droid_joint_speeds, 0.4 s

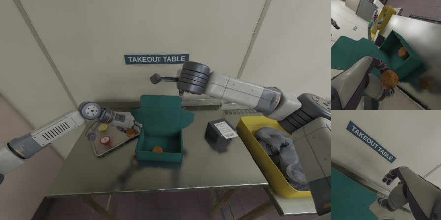R joints 88 32 -74 113 33 -95 76, 609 -91 338, 42 -5 -91, 90 -9 42, 46, tips 15 16 124, 24 77 126, 7 77 125, -10 40 66, -22 39 60. L joints 60 50 -64 98 95 -55 -61, 571 152 125, 33 -9 -94, 2 100 -8, 48, tips 15 -15 124, 24 -78 126, 6 -78 125, -10 -42 57, -22 -41 52. Torso joints 793. Camera 135 -4 615, 77 -3 -64, -4 -100 0

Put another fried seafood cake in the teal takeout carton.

[0.00, 0.00, 0.00, 0.00, 0.00, 0.00, 0.00, 0.52, 0.000, 0.000, 0.000, 0.000, 0.000, 0.000, 0.000, 0.000, 0.000, 0.000, 0.000, 0.000, 0.000, 0.000, 0.000, 0.22, -0.59, -0.24, -0.17, -0.25, -0.12, 0.30, 0.67, 0.000, -0.003, -0.001, -0.002, 0.002, -0.002, 0.000, 0.004, -0.001, 0.000, 0.000, 0.000, 0.000, 0.000, 0.000, 0.000]
